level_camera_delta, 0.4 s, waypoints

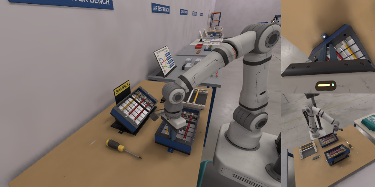R 107 460 443, 2 100 0, -43 1 90, 8. Base. Camera 532, -4 46 89, 100 8 0

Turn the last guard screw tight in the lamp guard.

R500499500500500500515 B500500500
